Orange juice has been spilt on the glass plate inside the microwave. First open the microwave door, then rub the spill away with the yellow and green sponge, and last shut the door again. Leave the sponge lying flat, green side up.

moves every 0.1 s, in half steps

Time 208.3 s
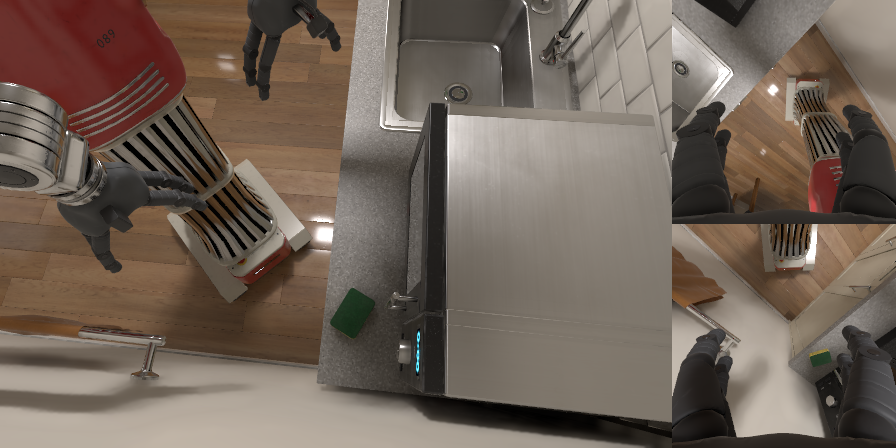C571 R427628292500600500578500563126t518426647i518574647m482574647r482426647e345556290 L478623360500600500422500437126t518574647i518426647m482426647r482574647e493579440

R498498502 L498498502
R498496502500492500500t500504500i500496500m500496500r500504500 L501510488498500498500t500496500i500504500m500504500r500496500
R496496504500480500500t500507500i500493500m500493500r500507500 L506528465493502495500t500493500i500507500m500507500r500492500
R494496505500464500500t500510500i500491500m500491500r500509500 L509544449489504491500t500490500i500510500m500510500r500490500
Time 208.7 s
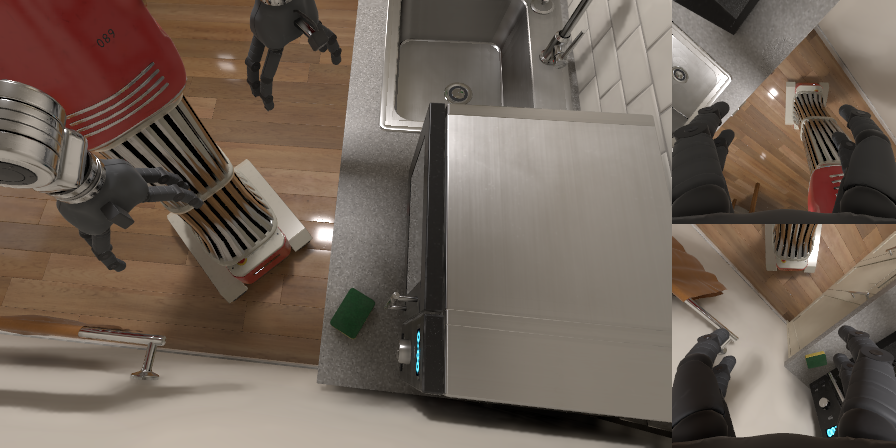C571 R426628293500600500571500571120t518432647i518568647m482568647r482432647e345557290 L479628355503600497422500438120t518568647i518432647m482432647r482568647e494580437

R492496505500446502500t500510500i500490500m500490500r500510500 L510554441487504491500t500490500i500510500m500510500r500491500
R491494509502432502500t500508500i500490500m500490500r500510500 L510556441487504491500t500491502i500515503m500515503r500485503
R489494511502420502500t500506500i500489500m500490500r500511500 L512558440487504489500t500505500i500499500m500499500r500500499e506508463
R489494511500418502500t500505500i500489500m500489500r500511500 L510556441487504489500t500504499i500499499m500499499r500500499e504506463
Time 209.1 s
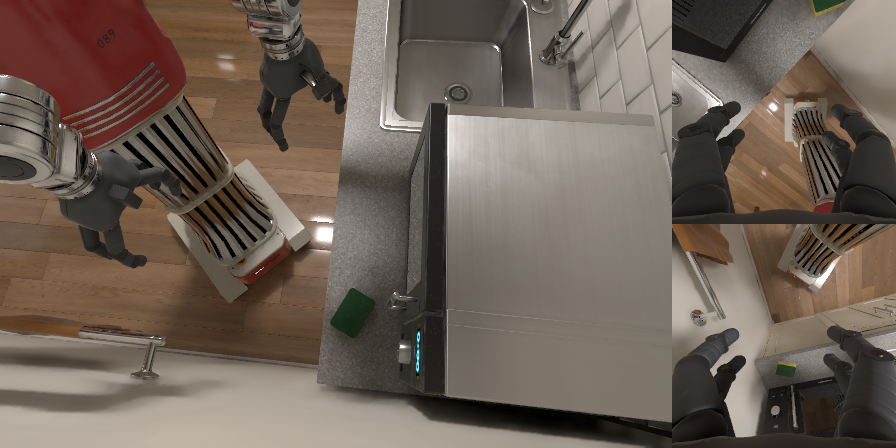C571 R424627294498600501525500597096t518443647i518555647m482555647r482445647e344561286 L482640342509599488420500440106t518563648i518441648m482441648r482558648e496582430

R489494511500416502500t500506500i500489500m500489500r500511500 L509556439485502490500t500500498
R491494511500416502500t500507500i500489500m500489500r500511500 L509554439485502490500t500495500i500504500m500504500r500495500
R491494511498416502500t500508500i500489500m500489500r500511500 L511554438485502490500t500479501i500528500m500528500r500472500
R491494509498416502500t500508500i500489500m500489500r500511500e501512490 L511554438485500490500t500499500i500499500m500499500r500502500
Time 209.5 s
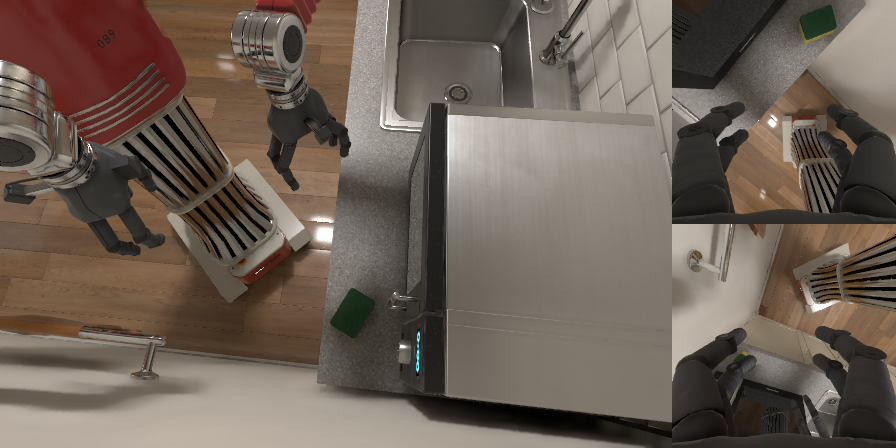C571 R422627296497600499462500593074t518452647i518541647m482542647r482459647e343565282 L484653328516596478419500441081t518551648i518454648m482454648r482545648e497585420

R493494511498414502500t500508500i500489500m500489500r500511500 L511554436483498488500t500504499i500492499m500492499r500509499
R493496511498416502500t500508500i500489500m500489500r500511500 L509550437483496488500
R493496511498416502500t500508500i500488500m500489500r500512500 L509550435481494488500
R495494509498416502500t500509500i500494500m500494500r500506500 L511548432480492486500e494516444
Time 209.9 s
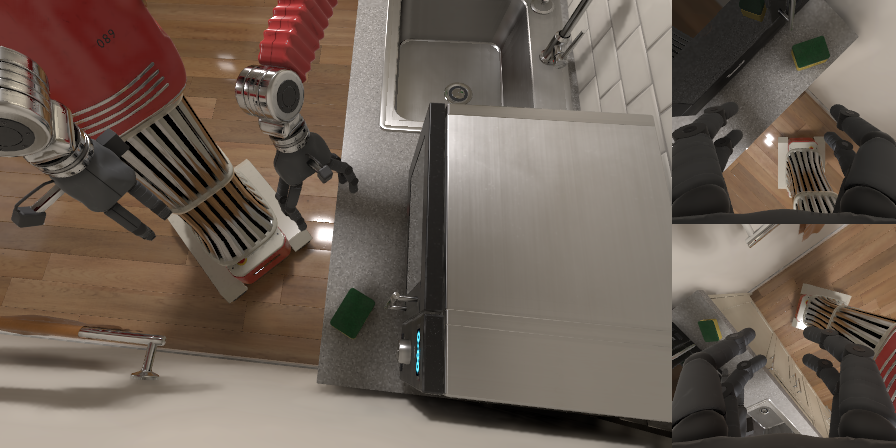C571 R421626298498600496414500552050t518462647i518528647m482529647r482472647e344568279 L487665313526591467421500438103t518560647i518441647m482441647r482559647e497589409

R495494509498414502500t500510500i500495500m500495500r500505500 L511548430480490484500
R495496509498416500500t500511500e497514490 L511544430478486482500
R497496510498416500500t500505499i500491498m500491498r500509498 L510544428478484480500
R497496510498416500500t500514495i500478492m500477492r500522492 L511542430478484480500
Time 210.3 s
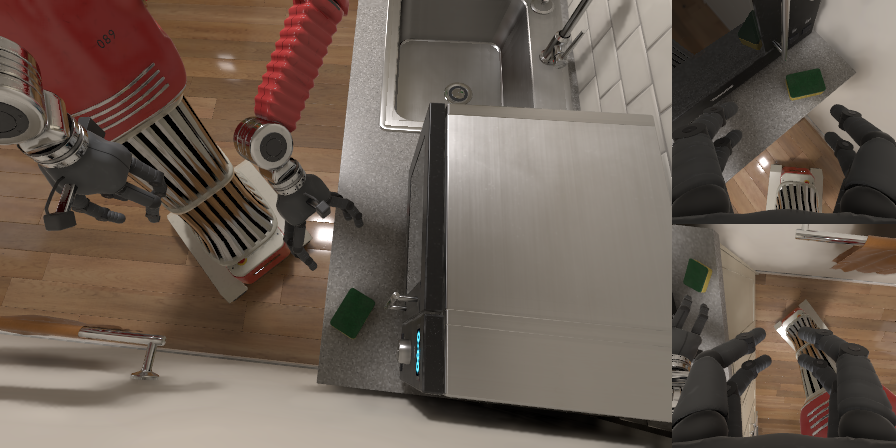C571 R421626300500600493400500491032t518473646i518521646m482522646r482479646e343572277 L490675297541581458428500431103t518560646i518440647m482440647r482560646e495594395

R497496510498414500500t500503500i500501500m500501500r500499500 L510542426478482478500
R499496506498414498500 L512542426480480478500
R499496506498416498500t500496502e493518487 L510542426480480478500
R499496508498416498500 L513544430481482476500
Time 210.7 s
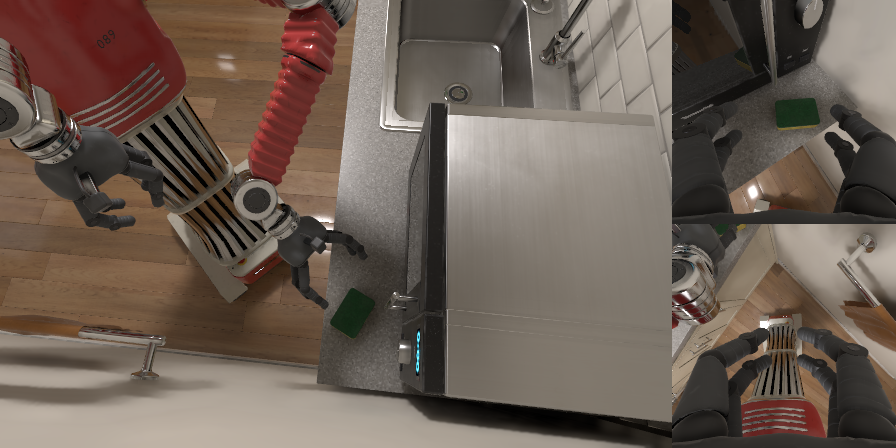C571 R421625301506600494425500433032t518476647i518524647m482524647r482476647e343576274 L493684281558567455438500421103t518560646i518440647m482440647r482560646e488605377

R499496508498414498500 L515548432481482476500
R501496506500422498500 L516548442486486481500
R500496504500434498500 L513548456491490487500
R500496504500452498500 L510530477493494493500
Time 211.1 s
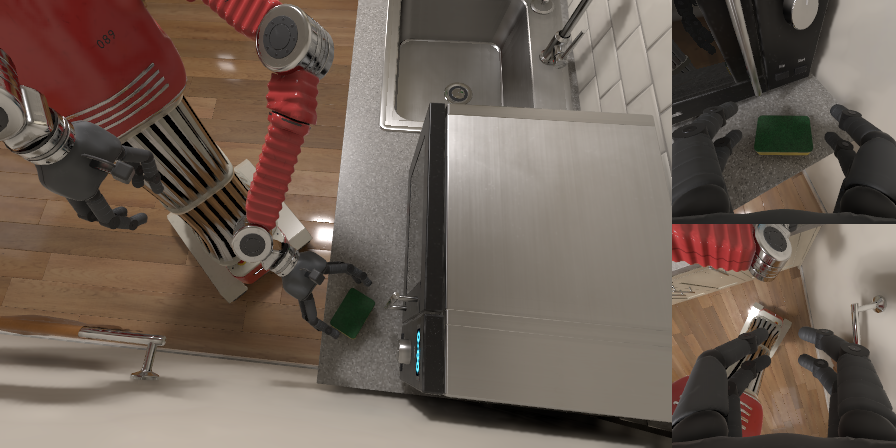C571 R421625301510599497470500404033t518475646i518524647m482525647r482476647e342582271 L497695270570556456446500416103t518560646i518440647m482440647r482560646e479618364

R501498506500468500500 L505510493
R498496504500484500500 L502496500498500498500
R498498502498494500500
L498498502
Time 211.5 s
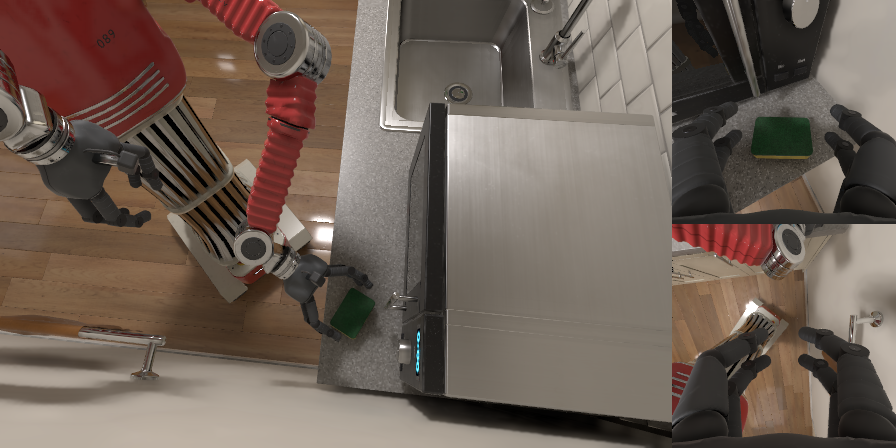C571 R422625302510599498481500402033t518475646i518524647m482525647r482476647e342583270 L497696269571555455446500416103t518560646i518440647m482440647r482560646e478620363

R498498502500500500500
hold
hold
R498496502
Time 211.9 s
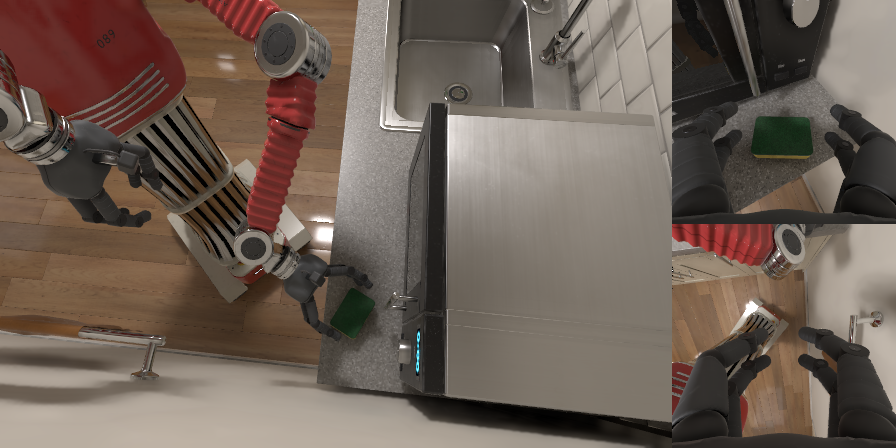C571 R421625302510599498481500402033t518475646i518524647m482525647r482476647e342583270 L497696269571555455446500416103t518560646i518440647m482440647r482560646e478621363

R498494504 L498494502
hold
L500494502
hold
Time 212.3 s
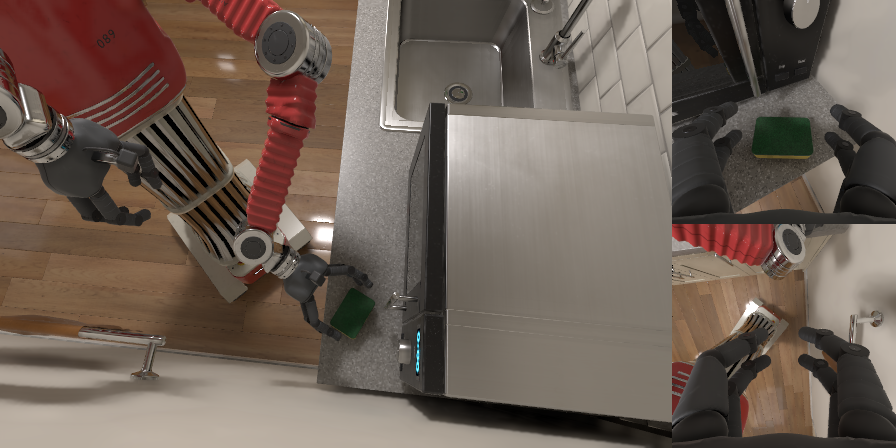C571 R421625302510599498481500402033t518475646i518524647m482525647r482476647e342583270 L497695270571555455446500416103t518560646i518440647m482440647r482560646e478620363

hold
L504514498
L510530495e489520489
Re496496500 L511540493
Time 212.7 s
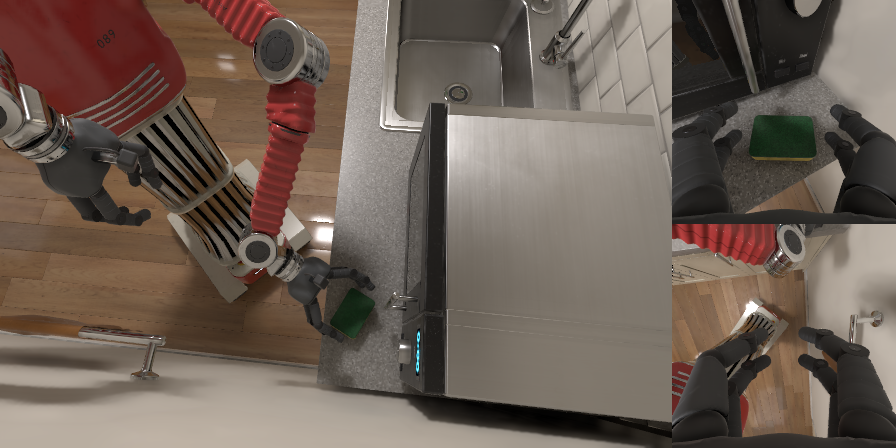C571 R421625302510599498481500402033t518475646i518524647m482525647r482476647e342583270 L499700269571555455447500415103t518560646i518440647m482440647r482560646e477622362

L511538493
L512538495
L512532495t500497500i500501500m500501500r500498500
L506518497t500493500i500505500m500505500r500494500
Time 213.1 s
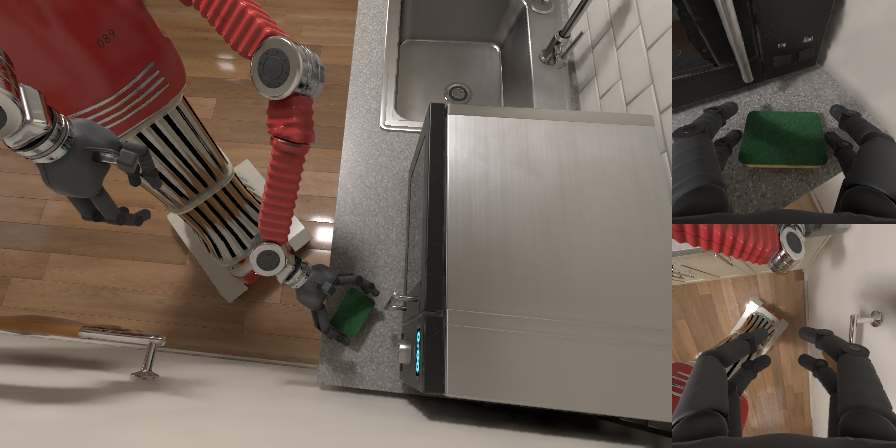C571 R422625302510599498481500402033t518475646i518524647m482525647r482476647e342582271 L502708267571555455447500415101t518558646i518441647m482441647r482559646e474629360

Lt500491500i500508500m500508500r500491500
Lt500490500i500510500m500510500r500489500
Li500511500m500511500r500489500
Lt500495500i500511500m500512500r500488500
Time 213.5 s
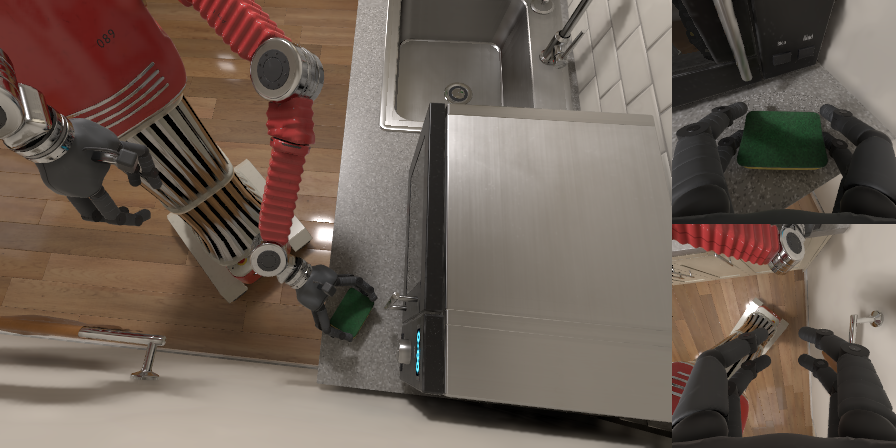C571 R421625302510599498481500402033t518475646i518524647m482525647r482476647e342582271 L501708267571555455446500416080t518548646i518451647m482448647r482550646e474630360

Lt500496500i500505500m500512500r500494500
Lt500495500i500505500m500505500r500494500
Lt500505500i500502500m500502500r500497500
Lt500495500i500517498m500516499r500482499
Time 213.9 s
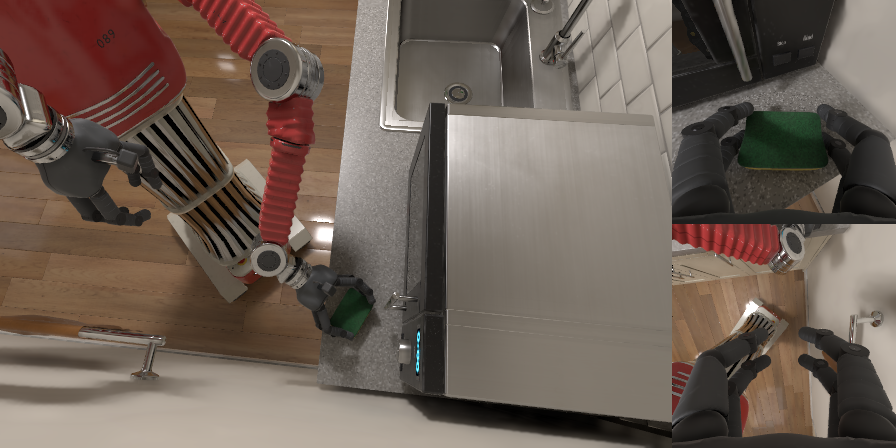C571 R421625302510599498481500402033t518475646i518524647m482525647r482476647e342582271 L501708267571555455446500416070t518544647i518458647m482452646r482548646e474630360

Lt500499500i500501500m500502500r500498500
Lt500496500i500498500m500499500
Lt500494500i500509499m500511500r500489500
Lt500481497i500530493m500532495r500468495
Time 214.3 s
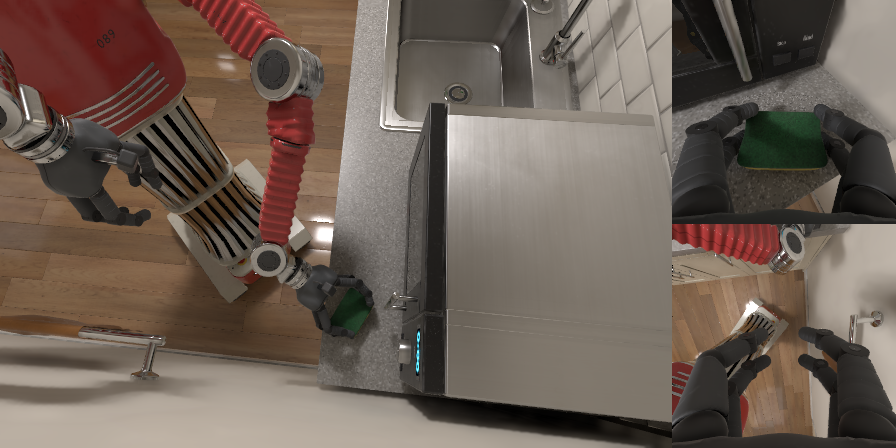C571 R421625302510599498481500402033t518475646i518524647m482525647r482476647e342582271 L501708267571555455446500416054t518538647i518468646m482454647r482544647e474630360

Lt500499500i500496500m500503500r500497500
Li500486502m500502500r500499500
hold
Lm500506500
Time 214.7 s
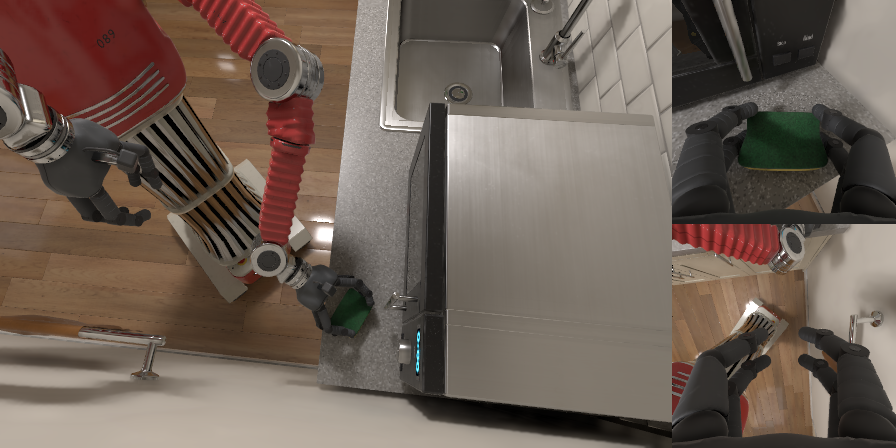C571 R421625302510599498481500402033t518475646i518524647m482525647r482476647e342582271 L501708267571555455446500416060t518539647i518463647m482455647r482544646e474630360

L498494502i500497500m500507500
L492472505t500501500m500508500r500493500
L487444509500498502500m500509500
L486416516505492506500m500510500r500491500
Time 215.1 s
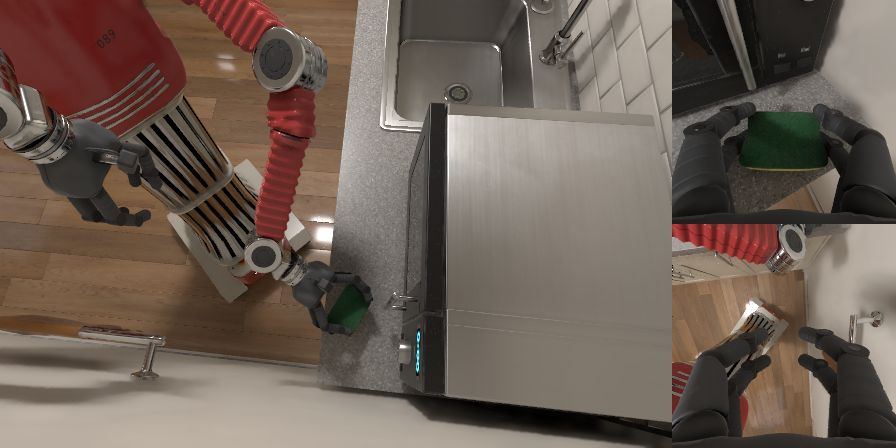C571 R422625302510599498481500402033t518475646i518524647m482525647r482476647e342582271 L500701268570556456447500415064t518540647i518460647m482456647r482545647e476625361

L488402517507486511500
L498396514510478519500m500510499r500490500
L509390513513472525500m500510499r500490500
L522394514513472531500m500510499r500490500
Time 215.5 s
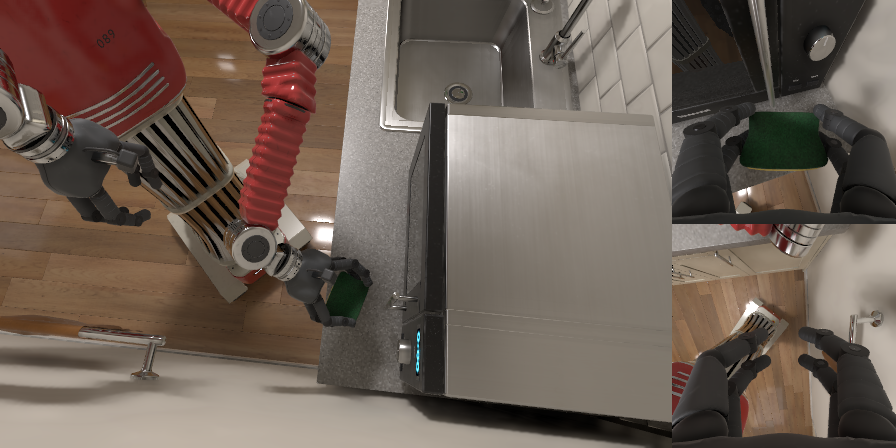C571 R421625302510599498481500402033t518475646i518524647m482525647r482476647e342582271 L500679272567569473462500407064t518540647i518460647m482458647r482543647e478612363

L530400513511476531500m500510499r500490499
L538400512511486527500m500510499r500489499
L542402514509498523500m500511499
L546404515506508517500
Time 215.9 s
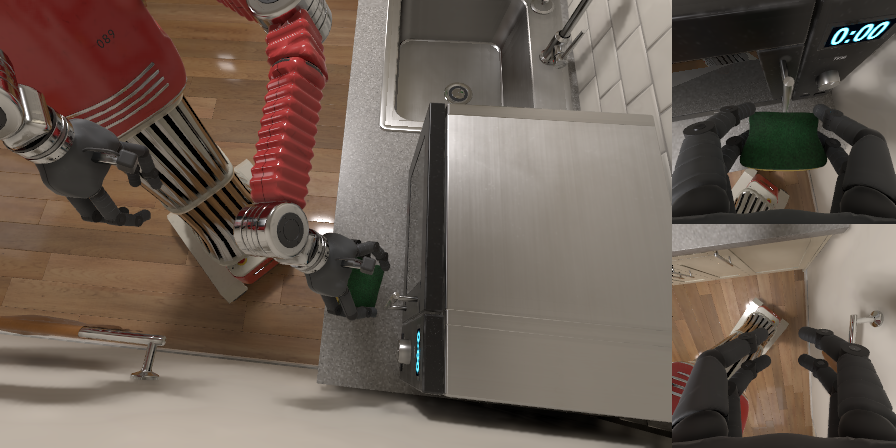C571 R421625302510599498481500402033t518475646i518524647m482525647r482476647e342582271 L508659275553583483469500405064t518540647i518460647m482459646r482541647e479603366

L548402517506516515500
L546406517505520513500r500489499
L546408515505524512500m500511499
L548410515505526508500
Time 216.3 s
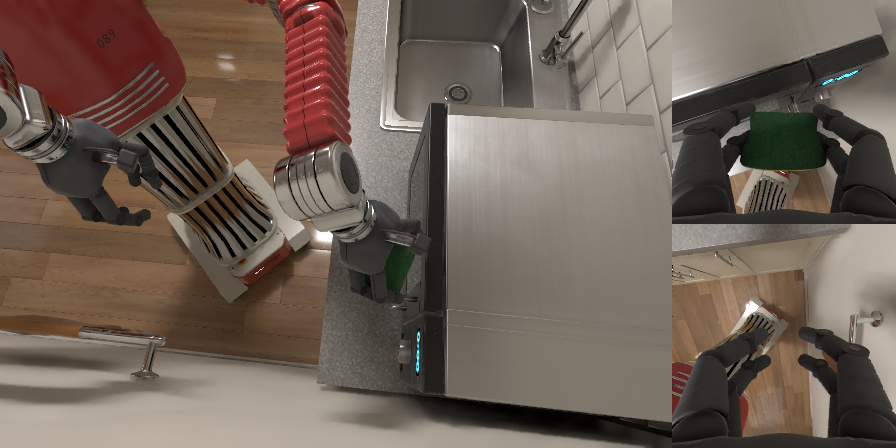C571 R421625302510599498481500402033t518475646i518524647m482525647r482476647e342582271 L519639278542588479454500411064t518540647i518460647m482460647r482540647e481596371

L546414515503526508500
L534432512503520506500
L519456508502514502500
L508476503502508500500
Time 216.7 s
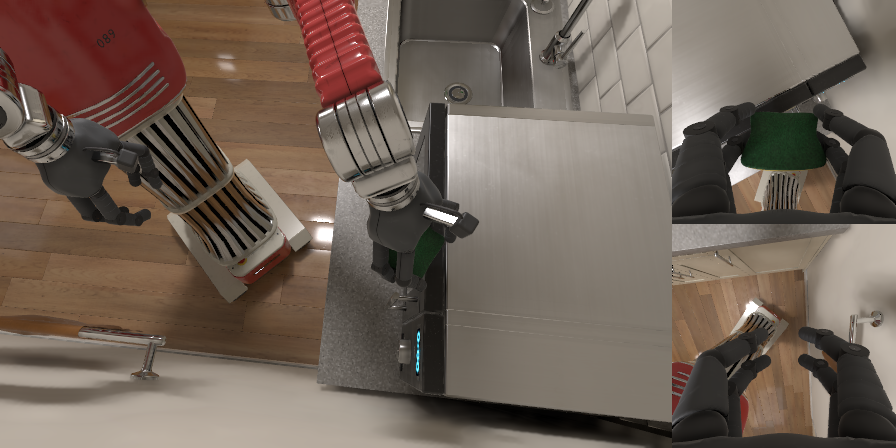C571 R421625302510599498481500402033t518475646i518524647m482525647r482476647e342582271 L525627280535590475442500418064t518540647i518460647m482460647r482540647e480591371

L502490502
L500496502
hold
Lr500489499
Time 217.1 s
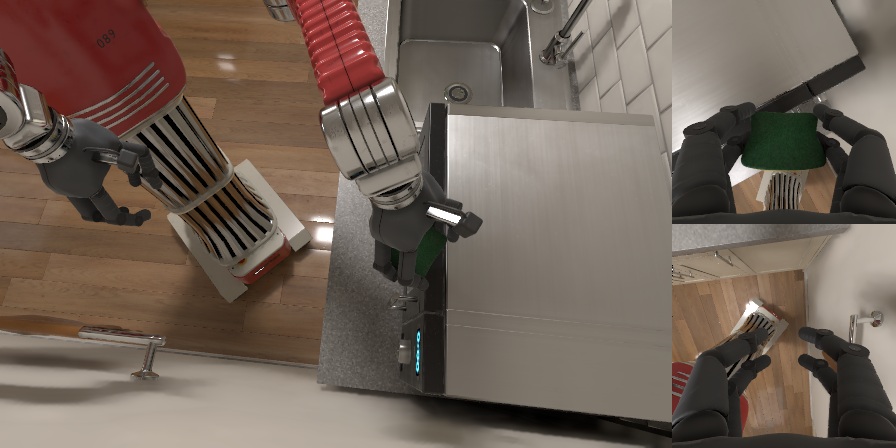C571 R421625302510599498481500402033t518475646i518524647m482525647r482476647e342582271 L525626280535590475442500419064t518540647i518460647m482460647r482540647e479591371

hold
L498496498496500500500
L497496494492498503500
L497494486488496505500r500490498
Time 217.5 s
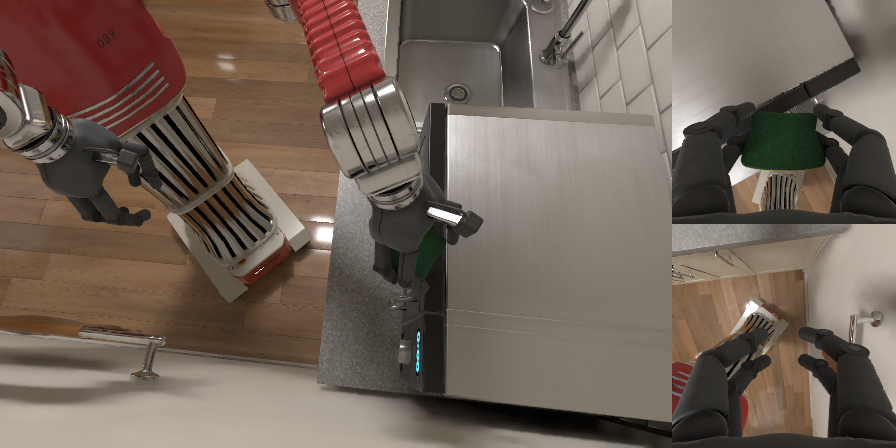C571 R422625302510599498481500402033t518475646i518524647m482525647r482476647e342582271 L525626278534590472443496418064t518540647i518460647m482460647r482540647e480591371

L496492478483494510500
L495490470475492513500
L499486468469490515500e512522503
L500482466466488518500r500492499e514530502
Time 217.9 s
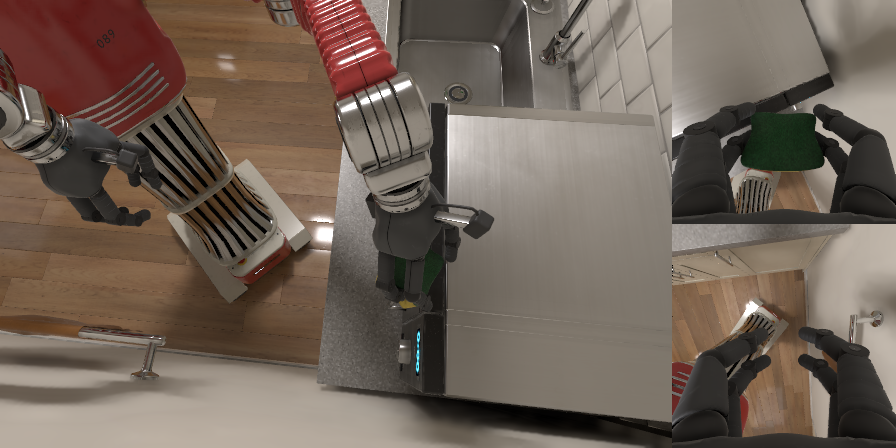C571 R421625302510599498481500402033t518475646i518524647m482525647r482476647e342582271 L524624271528586457450475417064t518540647i518460647m482460647r482539646e481594371

L506480463462486520500e515530504
L510476465460484524500e511526507
L517472470459480527500e513530509
L523468475459478529500r500493500e513532507
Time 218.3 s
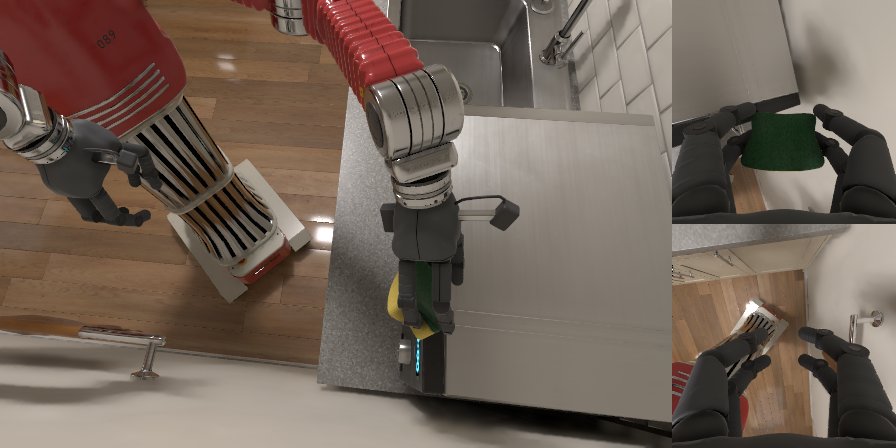C571 R421625302510599498481500402033t518475646i518524647m482525647r482476647e342583271 L527619263520575437468444424064t518540647i518460647m482460647r482539646e483600371

R498496502 L532466480457476531500m500509499e515532506
L541468488457476531500e515534512
L548470495457476531500e518536514
L550472501461476530500e513532513
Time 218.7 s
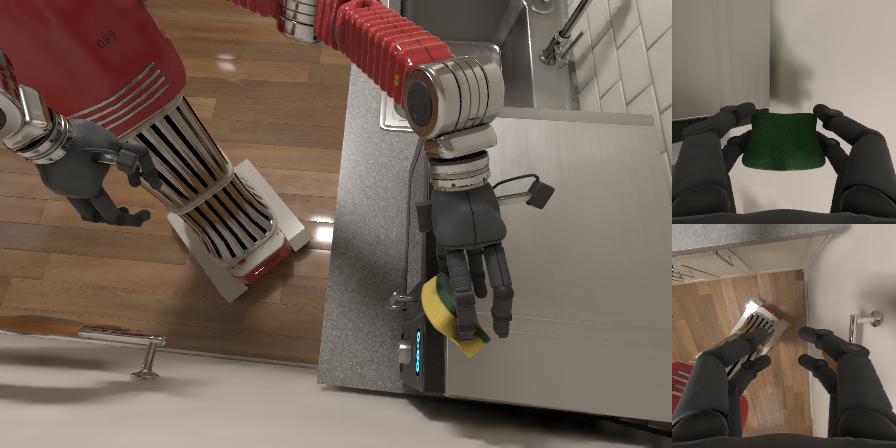C571 R421625302510599498481500402033t518475646i518524647m482525647r482476647e342583271 L537613260517556419498418443064t518540647i518460647m482460647r482540647e486607373

L551476507465478528500e513528513
L549482511469480526500e511528513
L548484515472480523500e511528511
R498498502 L542488516478484520500e507520509
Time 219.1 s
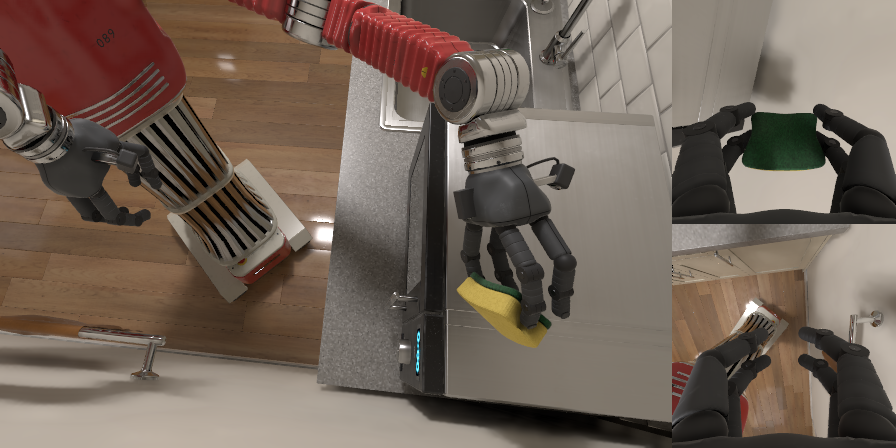C571 R421625302510599498481500402033t518475646i518524647m482525647r482476647e342582271 L548609262521541411522410463064t518540647i518460647m482460647r482540647e488612375

Re500502500 L534492514482486516500e505518506
L525490511485490512500
L515494508491494507500
L507496505
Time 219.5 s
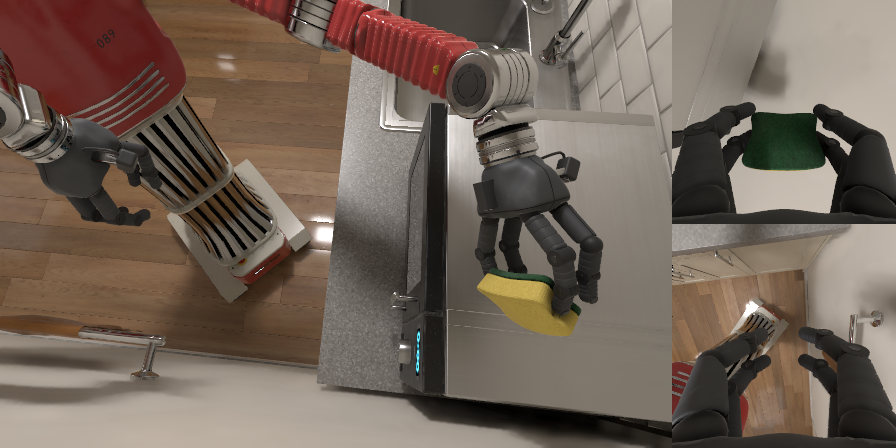C571 R421625302510599498481500402033t518475646i518524647m482525647r482476647e342582271 L553608264524535409531409473064t518540647i518460647m482460647r482540647e489615377

Lr500491499
hold
hold
L496492496489500509500
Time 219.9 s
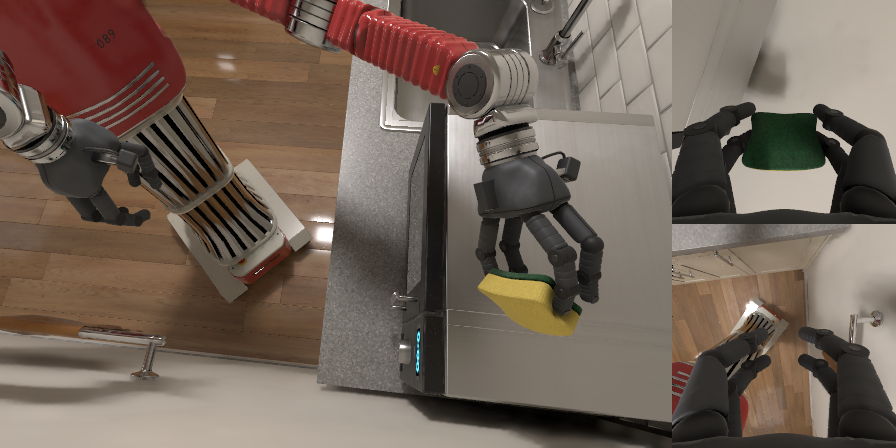C571 R421625302510599498481500402033t518475646i518524647m482525647r482476647e342582271 L553608264523534409531409474064t518540647i518460647m482460647r482540647e489615377

L493488489478500518500
L490484483465500530500
L492478483454500539500
L501472488448498544500
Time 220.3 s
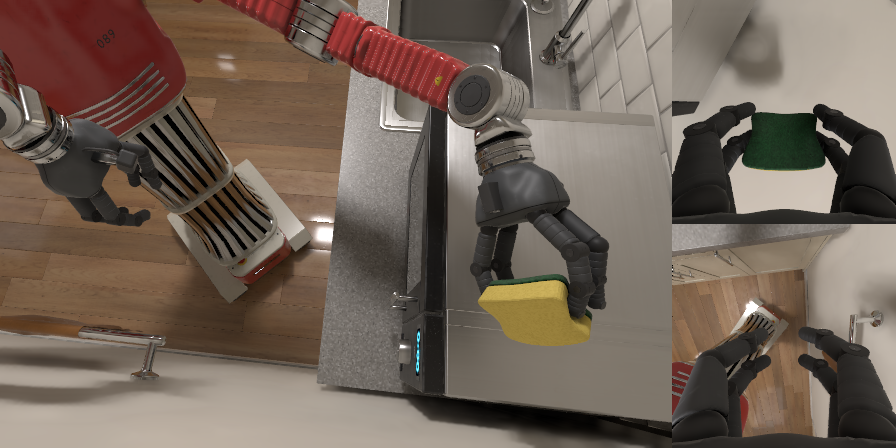C571 R421625302510599498481500402033t518475646i518524647m482525647r482476647e342582271 L552604260518512402554416500064t518540647i518460647m482460647r482540647e489620376

L510470495445496546500
L519470506447492548500
L528472513447490550500
L532474521449490550500
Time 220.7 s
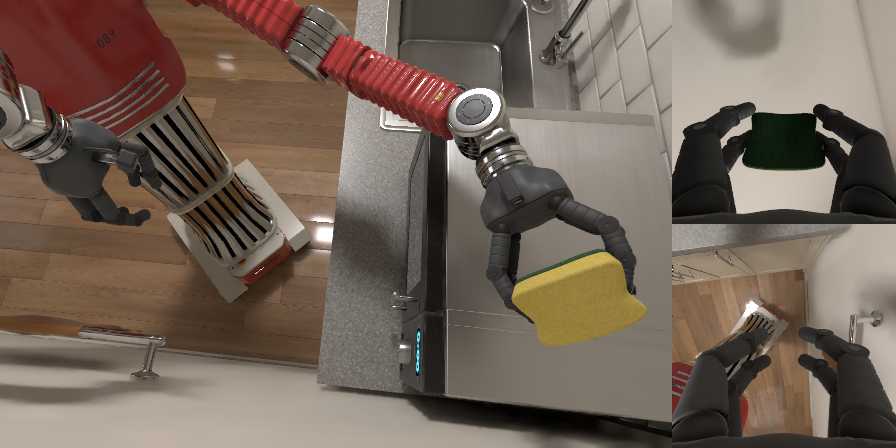C571 R421625302510599498481500402033t518475646i518524647m482525647r482476647e342582271 L557597261525480405579447532064t518540647i518460647m482460647r482540647e486629374

L537480524449490552500
L539484526451490550500
L541490528449490554500
L537496528452490555500
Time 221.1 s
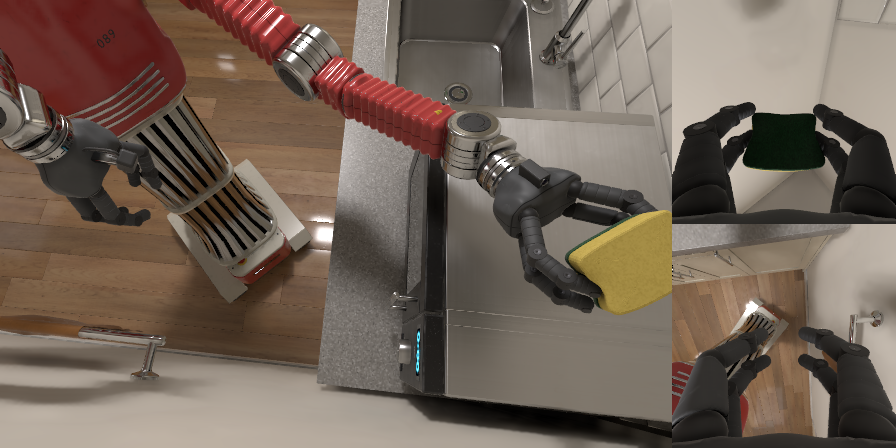C571 R421625302510599498481500402033t518475646i518524647m482525647r482476647e342582271 L567594267543461419587496549064t518540647i518460647m482460647r482540647e482634369

L529498523453492553500
L520498514453494553500m500508500
L510500503454496555500
L504502498456498557500
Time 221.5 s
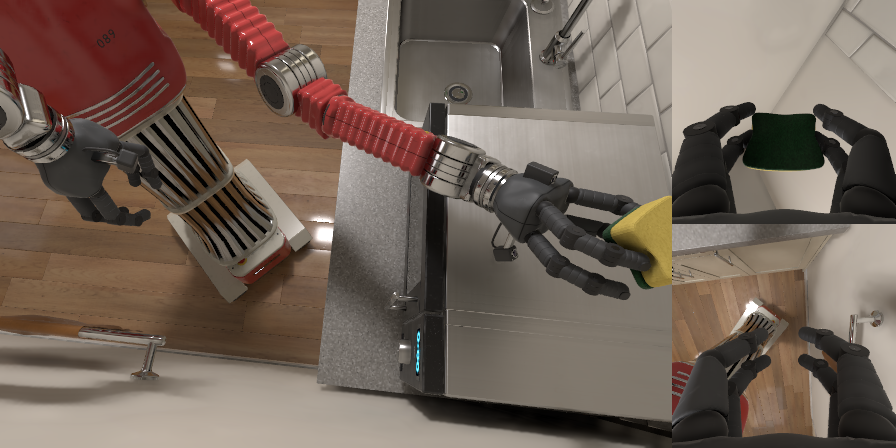C571 R421625302510599498481500402033t518475646i518524647m482525647r482476647e342582271 L571595270561457433579542545064t518540647i518460647m482460647r482540647e474636362

L502506498458500557500m500509499
L504508502456500557500
R504500502500502500500 L506512503456502557500
R528512495500510498500 L506516503458504559500
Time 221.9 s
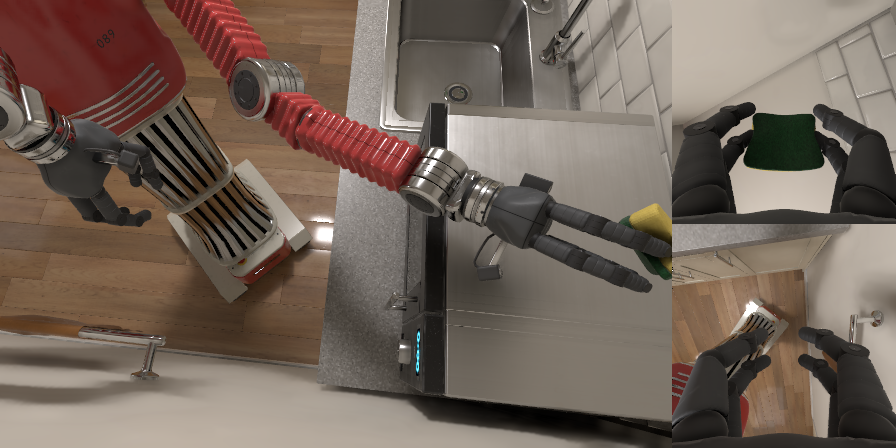C571 R422625302510599498480500402033t518475646i518524647m482525647r482476647e342582271 L574599269578469446548586520064t518540647i518460647m482460647r482540647e465631353

R555528490499520494500 L509516507456506559500
R577540488497530494500 L509512507454506557500
R589548484497534494500 L507508507454506555500
R593548482495532490500 L501502508456506555500
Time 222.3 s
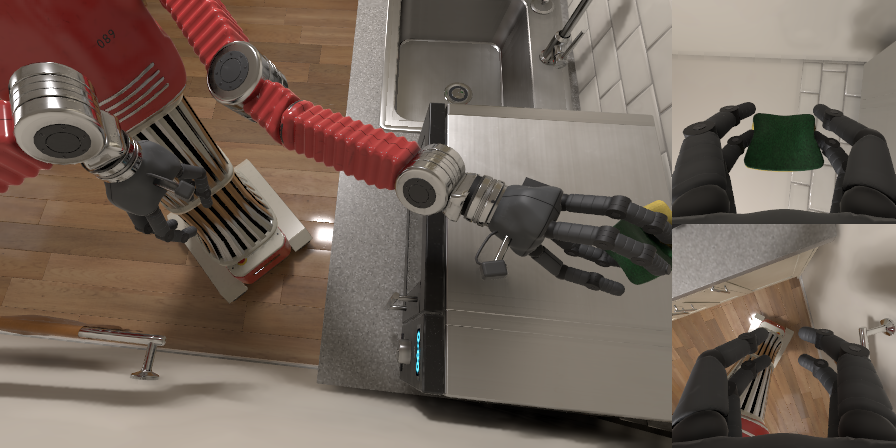C571 R437633299512599495462500408033t518475646i518524647m482525647r482476647e354585273 L576602270584484449513599491064t518540647i518460647m482460647r482540647e460622349

R592548480495530487500e563516523 L501500510456508557500
R590546480490524483500 L497500508460512559500
R590548478488518479500 L493502509462514560500e490432501
R590548476483512474500 L485510508467514564500e488436505
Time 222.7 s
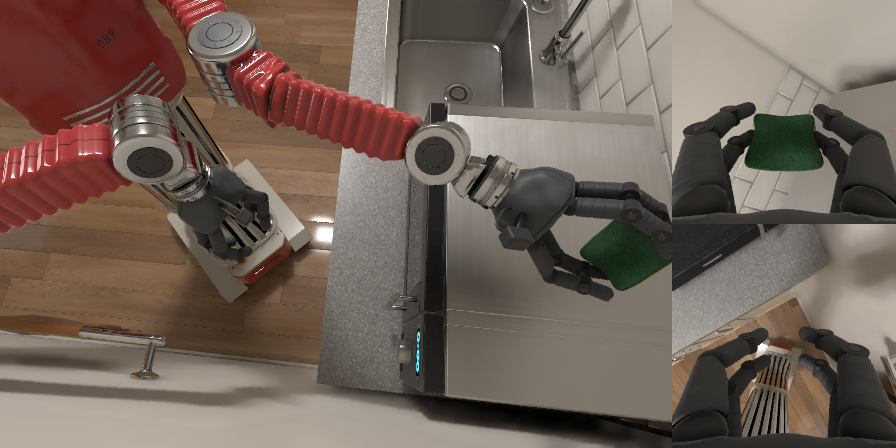C571 R458644294521597486446500416033t518475646i518524647m482525647r482476647e366590278 L575604271583504444470587461064t518540647i518460647m482460647r482540647e457608348

R590548474481508470500 L475516509471514565500e490438505
R588546472476502466500 L465522512477512567500m500508499
R587546470474496461500 L457526515483510568500
R587546470473492457500 L448532520487508570500
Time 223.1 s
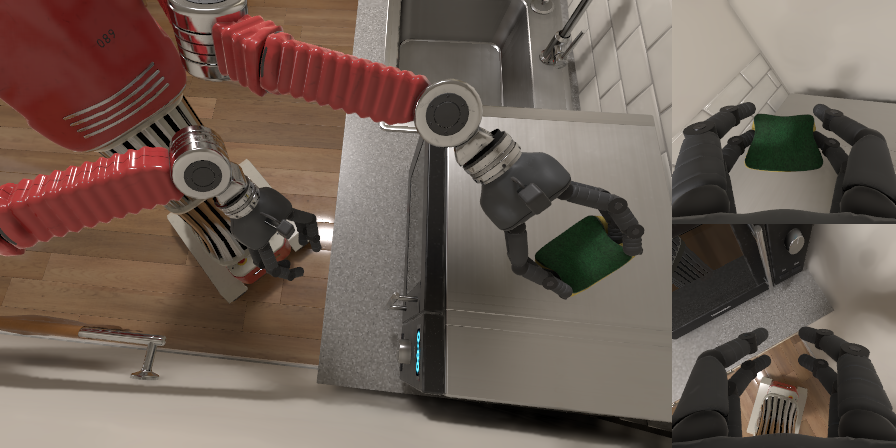C571 R481656286546583469444500417033t518475646i518524647m482525647r482476647e374596281 L567611273565534432426547452064t518540647i518460647m482460647r482540647e455596349

R587548468471490457500 L438536523492506571500
R587546466473490457500 L436536525497504567500
R585546469475488458500 L439534529503500562500m500507499
R573538472480490466500 L452524525505500546500
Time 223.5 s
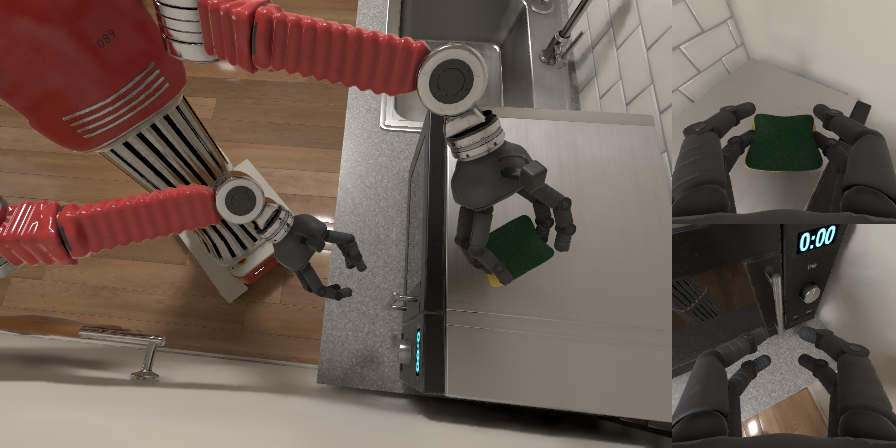C571 R500666279570559460450500413033t518475646i518524647m482525647r482476647e380609284 L553620278542558431412507453064t518540647i518460647m482460647r482540647e452589350

R558530478485494475500 L466514518505500530500e501484506
R531514487493496487500 L485502510
L496496504500500504500
hold
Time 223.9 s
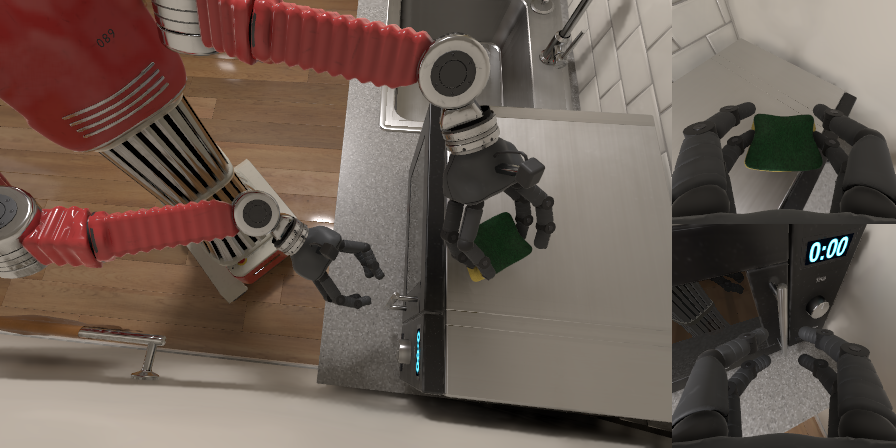C571 R506669276575552459452500412033t518475646i518524647m482525647r482476647e384616286 L550621279537563431412500453064t518540647i518460647m482460647r482540647e452587351

hold
Lm500507499
hold
R500496500
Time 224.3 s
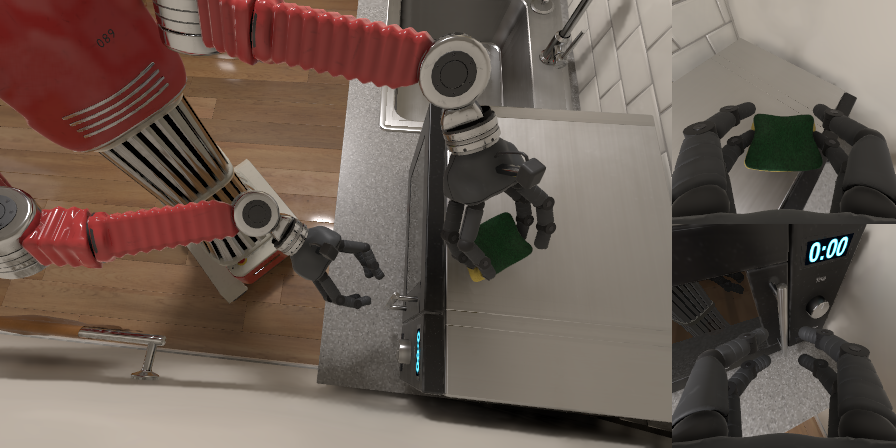C571 R506669276575552459452500412033t518475646i518524647m482525647r482476647e384616286 L550621279537563431412500453064t518540647i518460647m482460646r482540647e452587351

hold
R500496502 Lr500491499
hold
hold
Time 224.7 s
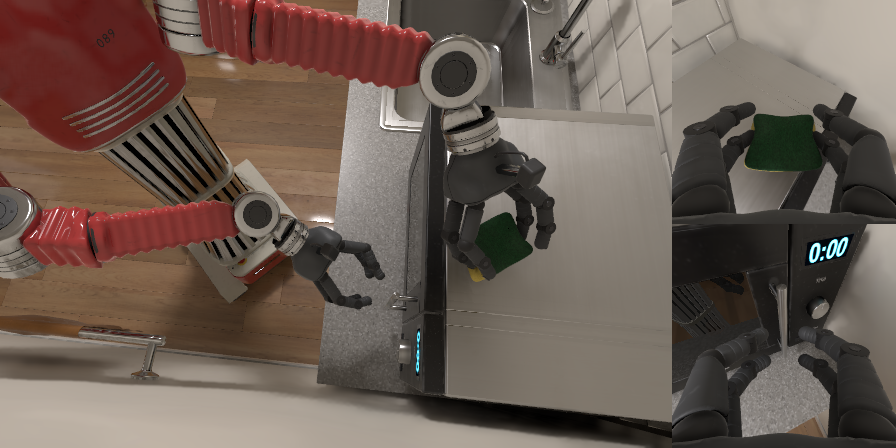C571 R506669276575552459452500412033t518475646i518524647m482525647r482476647e384616286 L550621279537563431412500453064t518540647i518460647m482460646r482540646e452587351

hold
R515500492 Lt500503500i500496500m500503500r500496499
R534504482 Lt500504500m500502500r500497499
R546508477 Lm500502500r500497499
